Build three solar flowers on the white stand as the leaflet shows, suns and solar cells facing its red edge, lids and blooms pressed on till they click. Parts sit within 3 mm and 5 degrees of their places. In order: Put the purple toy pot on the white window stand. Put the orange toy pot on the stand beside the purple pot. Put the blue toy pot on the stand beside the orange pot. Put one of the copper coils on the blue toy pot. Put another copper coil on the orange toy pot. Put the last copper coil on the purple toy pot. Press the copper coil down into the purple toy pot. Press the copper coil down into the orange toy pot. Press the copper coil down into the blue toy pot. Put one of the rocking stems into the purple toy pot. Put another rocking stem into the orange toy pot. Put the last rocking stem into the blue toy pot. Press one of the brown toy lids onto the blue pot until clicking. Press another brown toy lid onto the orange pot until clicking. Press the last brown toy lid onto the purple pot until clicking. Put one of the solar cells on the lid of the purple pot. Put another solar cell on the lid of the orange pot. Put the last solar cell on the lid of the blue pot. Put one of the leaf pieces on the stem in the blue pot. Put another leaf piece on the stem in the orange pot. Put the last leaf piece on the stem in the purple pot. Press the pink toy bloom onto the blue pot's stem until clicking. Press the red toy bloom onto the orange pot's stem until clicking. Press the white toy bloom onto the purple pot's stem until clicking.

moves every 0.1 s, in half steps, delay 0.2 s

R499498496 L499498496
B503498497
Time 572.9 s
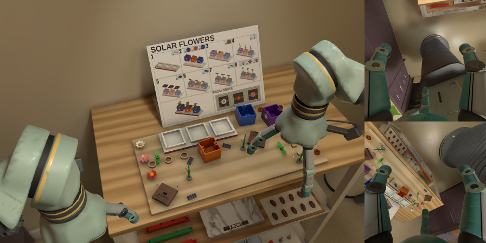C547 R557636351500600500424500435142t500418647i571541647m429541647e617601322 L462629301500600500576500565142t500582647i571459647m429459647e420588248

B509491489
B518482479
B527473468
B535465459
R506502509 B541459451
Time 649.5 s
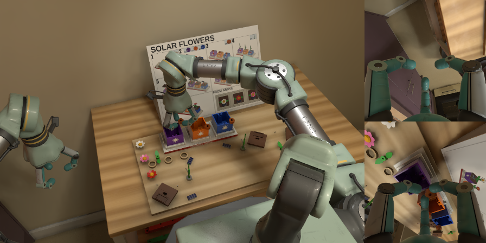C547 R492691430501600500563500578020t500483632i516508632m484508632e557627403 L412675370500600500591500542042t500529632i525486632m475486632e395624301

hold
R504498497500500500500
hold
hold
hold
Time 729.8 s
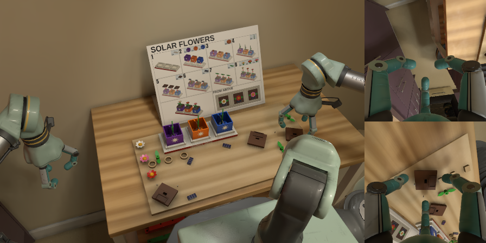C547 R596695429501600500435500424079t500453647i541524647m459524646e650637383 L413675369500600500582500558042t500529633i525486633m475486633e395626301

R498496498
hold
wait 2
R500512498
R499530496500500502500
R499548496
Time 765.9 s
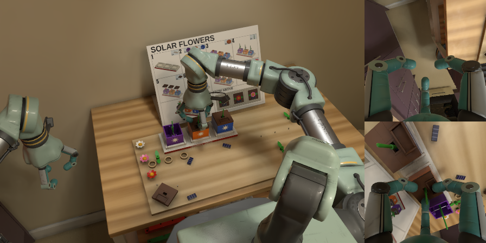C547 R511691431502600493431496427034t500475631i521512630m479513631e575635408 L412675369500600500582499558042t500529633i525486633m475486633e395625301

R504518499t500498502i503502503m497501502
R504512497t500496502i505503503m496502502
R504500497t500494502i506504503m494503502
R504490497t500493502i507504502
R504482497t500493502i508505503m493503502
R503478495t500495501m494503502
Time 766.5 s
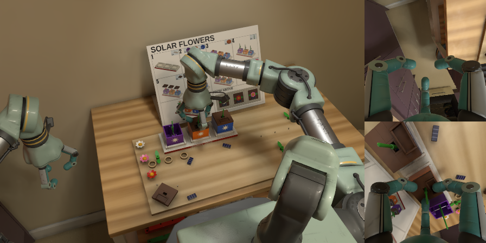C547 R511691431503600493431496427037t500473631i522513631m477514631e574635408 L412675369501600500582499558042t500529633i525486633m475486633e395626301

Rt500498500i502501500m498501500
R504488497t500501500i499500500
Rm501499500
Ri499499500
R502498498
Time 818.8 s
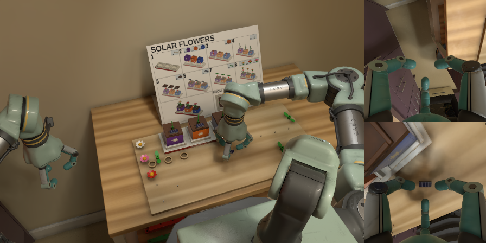C547 R537706411500600499564500423044t500470632i526515633m474515633e606636407 L412675369501600500582499558042t500529633i525486633m475486633e395626301

R502502498
hold
Rt500506500i496497500m504497500
R502498500
Ri496497500m504498500
Rt500503500i495498500m505498500
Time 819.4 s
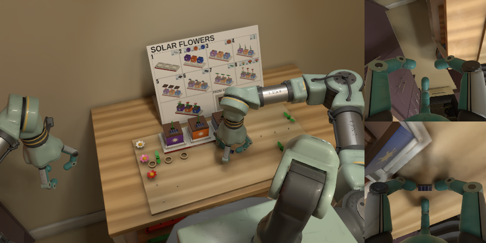C547 R537708411500600500564500423040t500473632i524514633m476514633e606638407 L412675369501600500582499558042t500529633i525486633m475486633e395626301

Rt500503500i495498500m504498500
Ri495498500m504498500
Rt500498500i500500499m504497500
Ri501500499m504497500
Rm504497500
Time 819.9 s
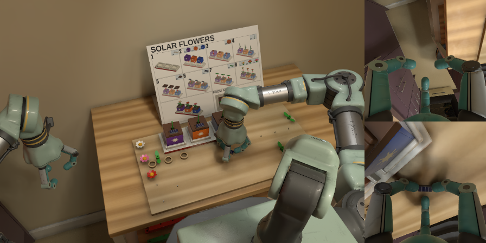C547 R537708411500600500564500423028t500476633i519512633m482510633e606637407 L412675369501600500582499558042t500529633i525486633m475486633e395626301

Rm505498500
Rm505498500
Rm505498500
Rm504497500
Rm504497500
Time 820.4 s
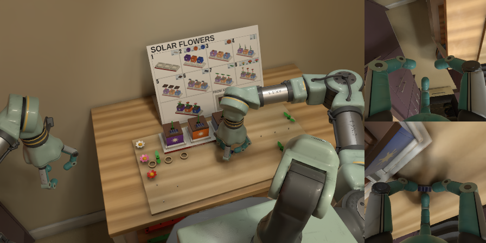C547 R537708411500600500564500423025t500475633i520512632m489507633e606638407 L412675369501600500582499558042t500529633i525486633m475486633e395626301

Rm504497500
Rm505497500
Rt500503500i499499500m501499499
Rt500506499i496497498m503498497
Rt500507500i496497500m502499500
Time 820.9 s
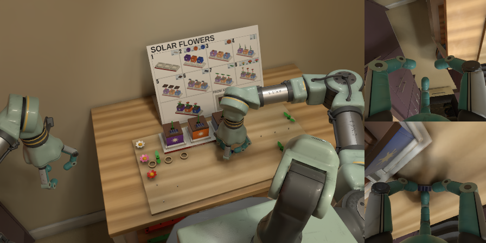C547 R537708411500600500564500423021t500475633i520512632m494503633e606638407 L412675369501600500582499558042t500529633i525486633m475486633e395626301

Rt500503499i499498499m502499499
Rt500504498i496496497m504498498
Rt500504497i495495496m504498497
Rt500503498i496496497m502499498
hold
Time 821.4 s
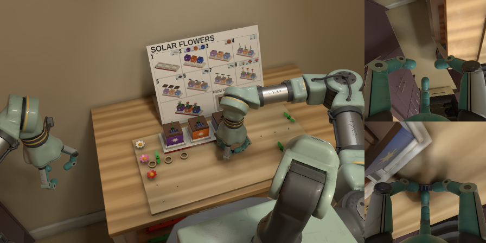C547 R537708411500600500564500423019t500477633i520513633m496502632e606637407 L412675369501600500582499558042t500529633i525486633m475486633e395626301

hold
Rm502499499
hold
R502488500500498500500
R502472502500496500500
R500444514500486500500
R498422527500476500500
R494408548500456500500
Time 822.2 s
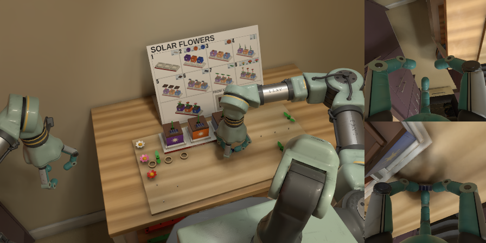C547 R537704412500600500566500425019t500477633i520513633m496502632e606635407 L412675369501600500582499558042t500529633i525486633m475486633e395626301

R492406562500442500500
R490422575500430500500
R491442577500428500500t500504498
R493470564500438500500i496495497m503499499
R496490545500456500500i495495497m503499498
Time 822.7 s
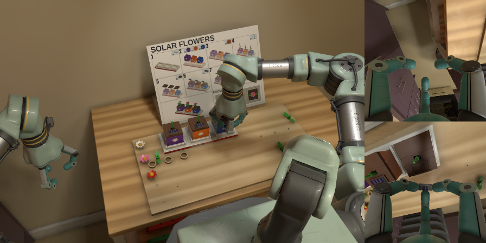C547 R535687425500600499591500459019t500477633i520513633m496502632e602622405 L412675369500600500582499558042t500529633i525486633m475486633e395626301

R500500522500476502500t500505497
Rt500504498i497497498m502500499
R504498501502498502500
Ri496496497
Rt500503498m501500499
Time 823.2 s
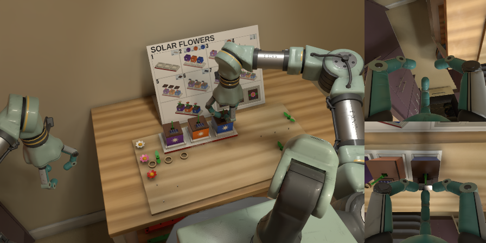C547 R534686431500600499597500478018t500477633i520512633m496503632e600621405 L412675369500600500582499558042t500529633i525486633m475486633e395626301

hold
hold
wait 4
R502502498500496500500
R503506495500494500500
R503512495500490500500
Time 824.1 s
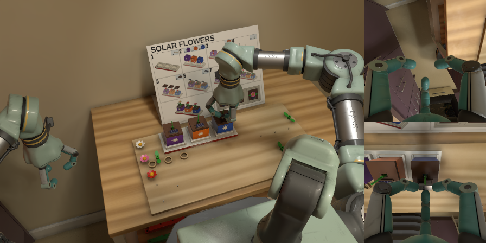C547 R534686431500600500598500478019t500477633i520512633m496503632e600621405 L412675369501600500582499558042t500529633i525486633m475486633e395626301

R503514495500490500500
R504514497500492500500
R504512497
R502508498500498500500
R502504498
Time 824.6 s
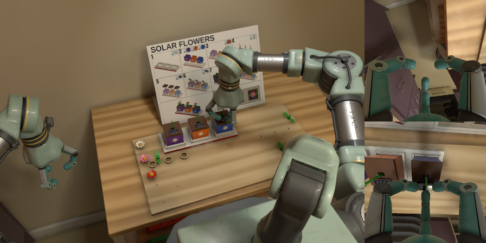C547 R534689431500600500599500484019t500477633i520512633m496503632e600622406 L412675369501600500582499558042t500529633i525486633m475486633e395626301

hold
Rm500500501
hold
hold
Rt500502499i498498499
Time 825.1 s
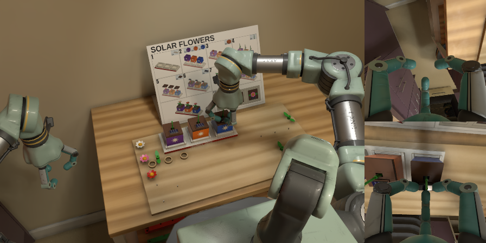C547 R534690431500600500599500484018t500477633i520513633m497503632e600623406 L412675369501600500582499558042t500529633i525486633m475486633e395626301

Rt500499500i500499500m500500499
Rt500498500i501501500m499501499
Rt500497500i503502500m497502500
Rt500496500i504502500m496502500
Rt500495500i506503500m485508501
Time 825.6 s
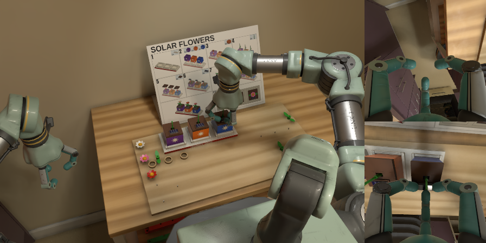C547 R534690431500600500599500484020t500476633i520513633m496503631e600623406 L412675369501600500582499558042t500529633i525486633m475486633e395626301

Rt500499500i503501500m483509501
Ri500499500
R502498502i498498500
R501498504
R499498506
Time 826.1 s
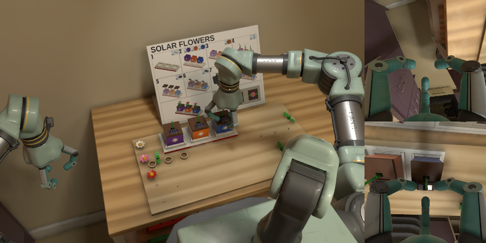C547 R534690431500600500599500484038t500473633i525515633m479513632e600623406 L412675369501600500582499558042t500529633i525486633m475486633e395626301

R499498508m499500500
R500498510
R500498512
R498498512
R498498511
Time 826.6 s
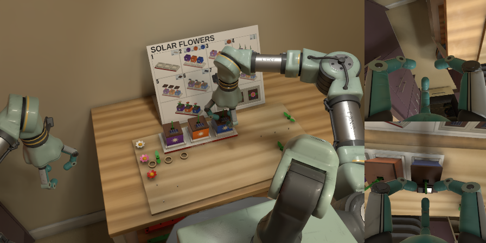C547 R533690433500600500599500484038t500473633i523513633m477513633e598623406 L412675369501600500582499558042t500529633i525486633m475486633e395626301

R498498511
R498498511
R499498508
R501498506
R504498497t500498500i501501500m498501500
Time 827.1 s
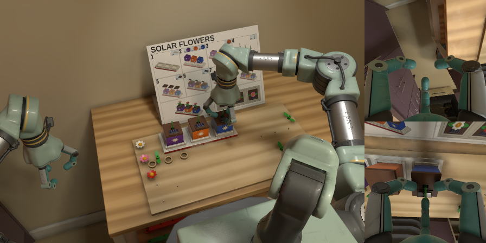C547 R532690436500600500599500484038t500473633i523513633m477513633e596623406 L412675369501600500582499558042t500529633i525486633m475486633e395626301

R505498491
R508496485
R509494480i501500500
R510494478
R510494476
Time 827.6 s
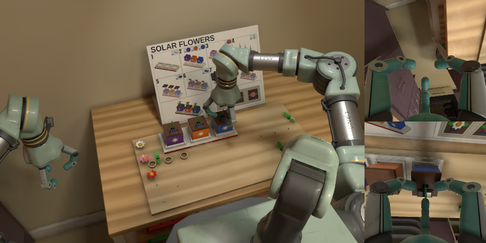C547 R533690435500600500599500484041t500471633i524514633m475514633e598623406 L412675369501600500582499558042t500529633i525486633m475486633e395626301

R509490480
R506482485
R505480491
R503486495
hold
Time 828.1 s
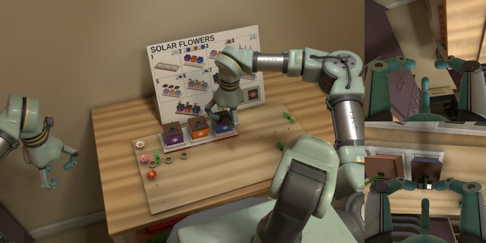C547 R534687431500600500599500484042t500471633i525514633m475514633e600622406 L412675369501600500582499558042t500529633i525486633m475486633e395626301

hold
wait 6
R508486501
R517474503500502500500t500505500i496498500m504498500
R540458511500506500500t500506500i495498500m504497500
R566454519500512500500i496498500m504497500
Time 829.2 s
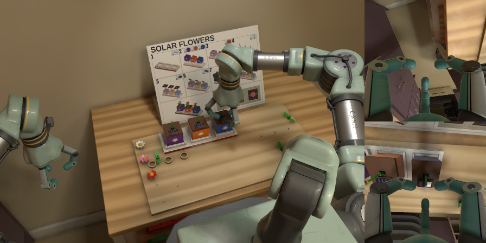C547 R535686431500600500599500484041t500471633i525514633m475514633e601620405 L412675369501600500582499558042t500529633i525486633m475486633e395626301

R594464529500516500500t500502498i497498498m503498498
R613480534500520500500t500501500i499499500m501500500
R622498538500522500500t500501499i496498498m504498498
R624510538500522500500t500500501i500500501m500500501
R622520538500522500500
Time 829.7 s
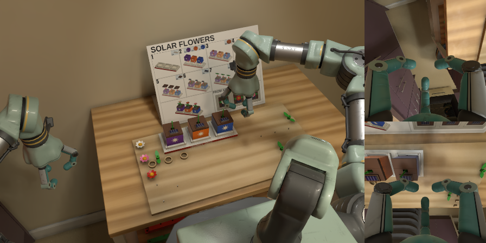C547 R549679436500600500597500476030t500477632i520511632m480511632e611617402 L412675369501600500582499558042t500529633i525486633m475486633e395626301

R622528538500522500500
R620536539502522500500
R617544535502520500500
R607552533502518500500
R594556529500516500500
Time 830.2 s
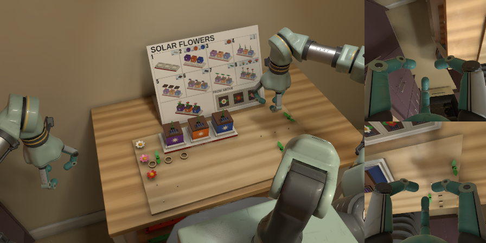C547 R578685445500600500591500458030t500477633i519511633m480511633e630623395 L412675369501600500582499558042t500529633i525486633m475486633e395626301

R568554521500512498500
R545542513500508498500
R521524505
R508508501502502500500
hold
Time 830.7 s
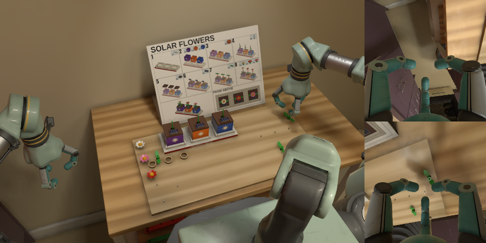C547 R594696450500600500587500450030t500477633i519511633m480511633e636629393 L412675369500600500582500558042t500529633i525486633m475486633e395626301

hold
hold
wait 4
R497496496
hold
hold
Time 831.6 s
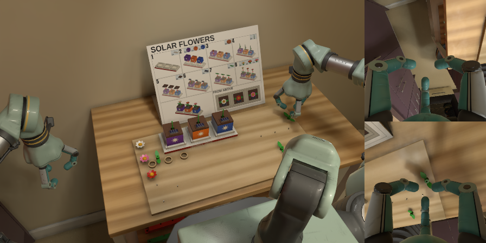C547 R595697450500600500586500449030t500477633i519511633m480511633e636630393 L412675369500600500582500558042t500529633i525486633m475486633e395626301

hold
R500512498
R500528498
R501544496500498500500
R501550496
R501542496
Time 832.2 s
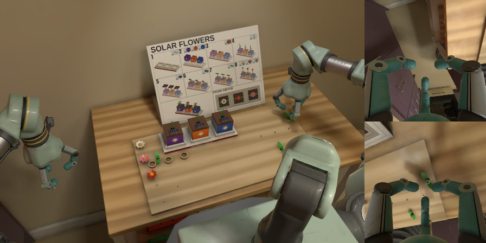C547 R594699450500600500586500449030t500477633i519511633m480511633e636631394 L412675369500600500582499558042t500529633i525486633m475486633e395626301

R502526498
R500510498
hold
hold
Rt500504500i496498500m504498500
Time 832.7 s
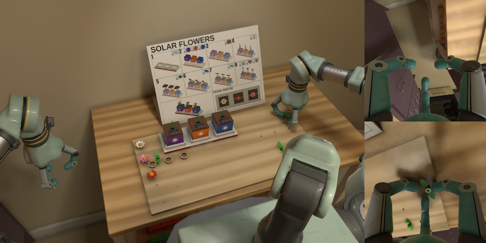C547 R594707450500600500586500450030t500477633i519511633m480511633e636635394 L412675369500600500582500558042t500529633i525486633m475486633e395626301

R502498498t500505500i495497500
Rt500505500m504498500
Rt500504500i495497500m504497500
Rt500504500i495497500m504497500
Rt500504500i498499500m504498500
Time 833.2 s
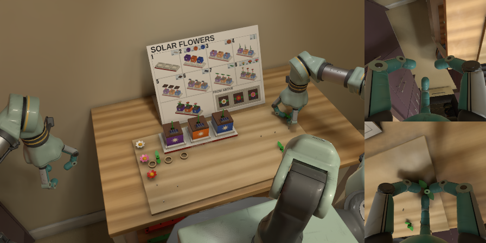C547 R594707450500600500587500450020t500482633i515509633m484509633e636635394 L412675369500600500582500558042t500529633i525486633m475486633e395626301

Rt500504500i500500499m505498500
Rt500505500m505498500
Rt500505499m505498500
Rt500505500m505498500
Rt500505500m505498500
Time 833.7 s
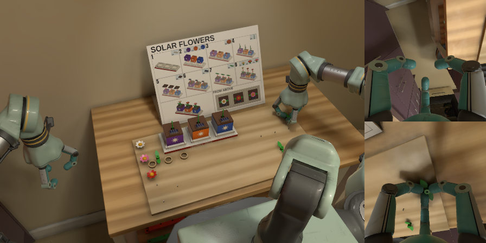C547 R594707450500600500587500450012t500488633i514509633m489505633e636635394 L412675369500600500582499558042t500529633i525486633m475486633e395626301

Rt500500499m501500499
Rt500501498i495497497m503499497
Rm504499496
Rm503499498
Ri496498498
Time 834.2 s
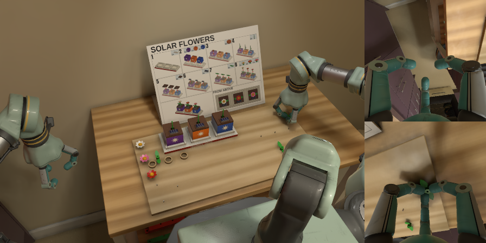C547 R595707450500600500586500450008t500491632i515508633m492504633e636635394 L412675369500600500582500558042t500529633i525486633m475486633e395626301

Rm503500499
hold
hold
R497486496500498500500
R489472494500492500500
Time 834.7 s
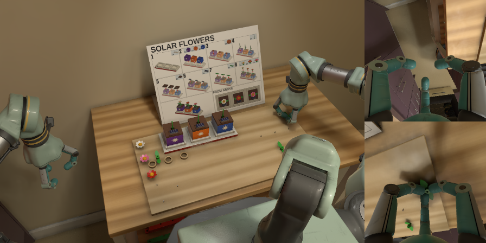C547 R595707450500600500587500450008t500491632i514508633m492504633e636635394 L412675369500600500582500558042t500529633i525486633m475486633e395626301

R468450489500480500500
R445436485500466500500
R419430477500450500500
R402430472500438500500
R389434468500432500500
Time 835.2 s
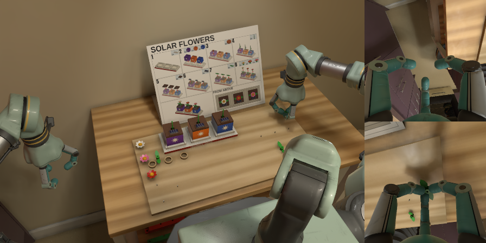C547 R586698448500600500594500466008t500491632i514508633m492504633e633629395 L412675369500600500582500558042t500529633i525486633m475486633e395626301

R385438467500428500500
R383442467500426500500
R381446467498426500500
R381448467498426500500
R381450467500426502500
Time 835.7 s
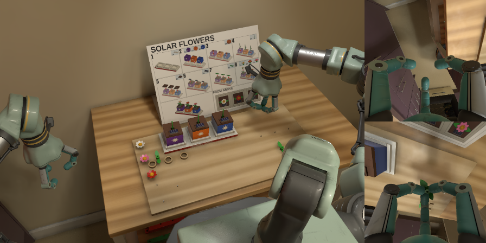C547 R561685442501600500598499519008t500491632i514508633m492504633e618620400 L412675369500600500582500558042t500529633i525486633m475486633e395626301

R385454467500426502500
R391460470500432502500
R412472474500444500500
R438480482500460500500
R470490489500478500500
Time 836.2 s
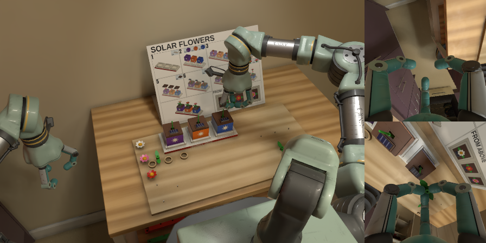C547 R538677436500600500578500563008t500491632i514508633m492504633e603614403 L412675369500600500582499558042t500529633i525486633m475486633e395626301

R489494496
R502498498500498502500
hold
hold
hold
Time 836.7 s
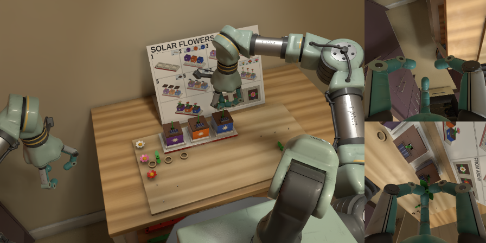C547 R532675435500600500568500573008t500491632i514508633m492504633e596612403 L412675369500600500582499558042t500529633i525486633m475486633e395625301

R502498498
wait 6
R506498499
hold
hold
hold
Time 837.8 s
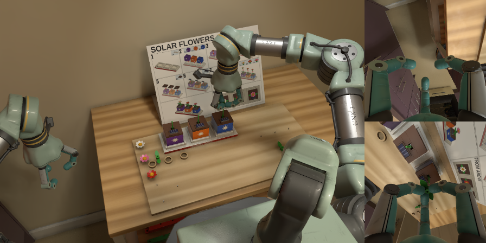C547 R532675435500600500568500573008t500491632i514508633m492504633e596613403 L412675369501600500582499558042t500529633i525486633m475486633e395626301

hold
R502502500500498498500
R502508502499494496500
R503514504499490494500
R505518505499488492500
R505516505499488494500
R503514504499492496500
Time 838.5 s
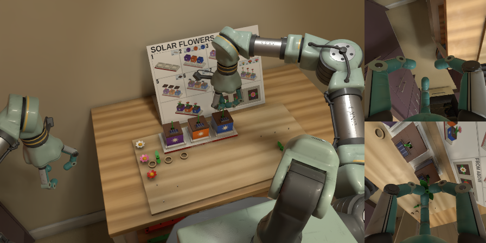C547 R532677435502600500566499575008t500491632i514508633m492504633e595613404 L412675369501600500582499558042t500529633i525486633m475486633e395626301

R502510502
R502508500
R504506497
R504506497
hold
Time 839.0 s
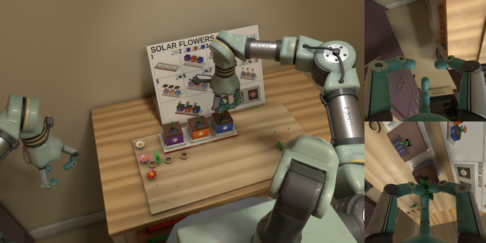C547 R533680436505600500562497579008t500491632i514508633m492504633e593614404 L412675369501600500582499558042t500529633i525486633m475486633e395626301

hold
R502500498
Rt500501500i495499497
hold
hold
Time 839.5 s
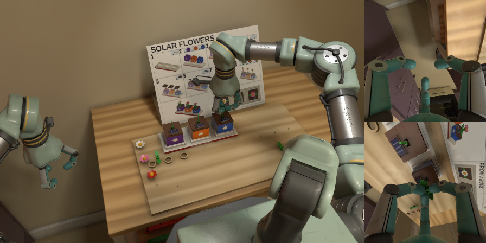C547 R533681436505600500562497578008t500491632i514508633m492504633e593615404 L412675369501600500582499558042t500529633i525486633m475486633e395626301

hold
R504504499
R504512499500502500500
R504522497500504500500i497498498
R504528497500506500500
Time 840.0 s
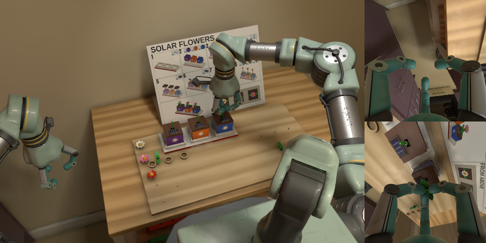C547 R533682436505600500562497578008t500491633i514509632m491504633e593615405 L412675369501600500582499558042t500529633i525486633m475486633e395626301

R504526497
R502518498
hold
hold
hold
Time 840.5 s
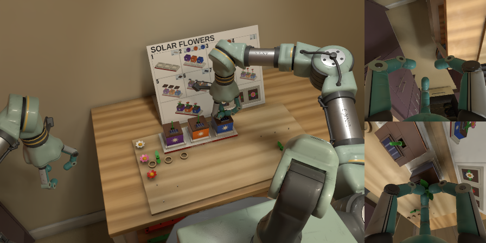C547 R533687436505600499564497577008t500491633i514509632m491504633e593618405 L412675369501600500582499558042t500529633i525486633m475486633e395626301

R504498499
hold
hold
Rt500500499i499499500m501500500
Rt500499500i501500500m499500500
